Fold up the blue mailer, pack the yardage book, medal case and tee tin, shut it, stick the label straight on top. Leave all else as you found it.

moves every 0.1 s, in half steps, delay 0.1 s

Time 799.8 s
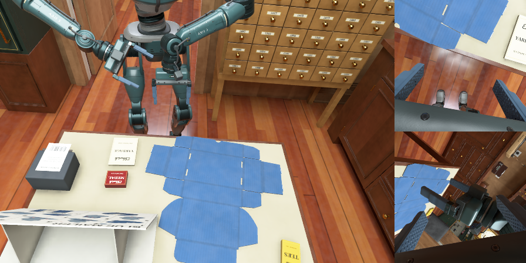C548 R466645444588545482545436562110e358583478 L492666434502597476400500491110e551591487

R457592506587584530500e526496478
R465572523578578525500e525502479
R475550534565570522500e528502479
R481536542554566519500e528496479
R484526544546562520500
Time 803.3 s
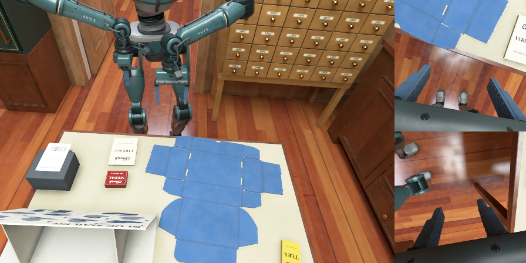C548 R445670470500600493509493401052e378583464 L492665434502597476400500491090e551591487

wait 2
B502502499
B504506498
B507510497
L501502498 B509514495
R502500501 B512517494
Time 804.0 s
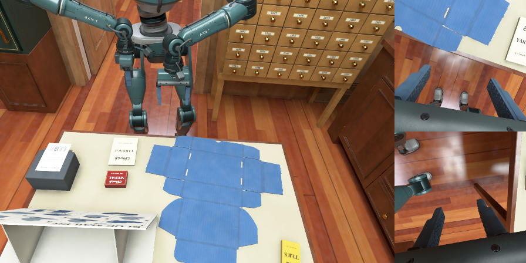C548 R447670468500600493508493401052e380583464 L494665432502597476400500492090e553591486

B515520493
B517523492
B519527490
B521529489
B523532489
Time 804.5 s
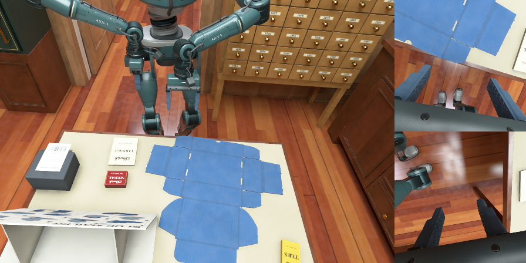C548 R458670463500600493505493400052e389583461 L504666426501597476400500495090e563591478

B525534488
B526536487
B527537486
B528538486
B528539486
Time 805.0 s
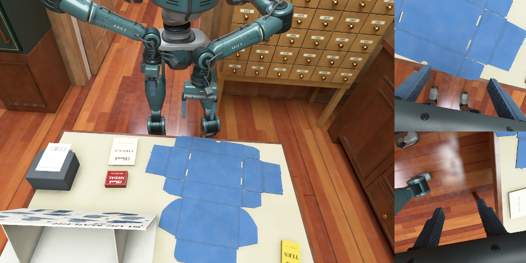C548 R474670455499600493500493400052e405583455 L518666415500597476400500500090e580591465

B529540486
B529540486
B529540486
B529540486
B528539486
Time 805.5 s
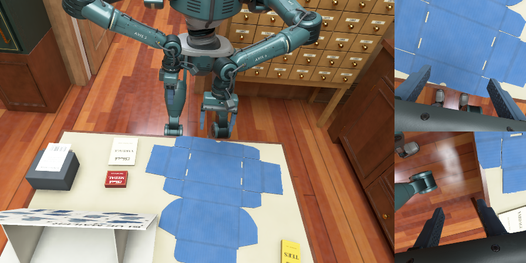C548 R493670444499600493495493400052e423583448 L534666402499597476400500505090e598591448

B527538486
B526536487
B525534488
B523532489
B521530489
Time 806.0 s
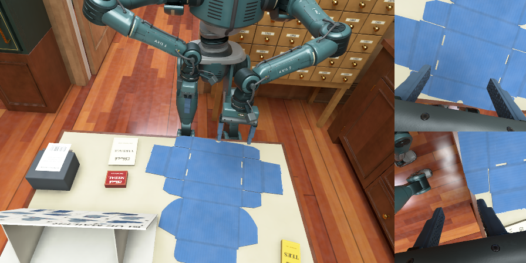C548 R509670433499600493491493401052e440583441 L548666389498597476400500509090e614591432

B520527490
B518524491
B515520493
B512517494
B510514495
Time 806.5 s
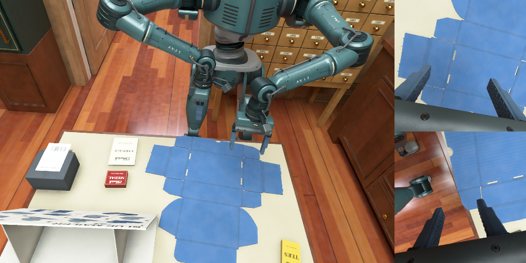C548 R519670425498600493487493401052e451583435 L557666380497597476401500513090e625591421

B507511496
B505507497
hold
hold
hold
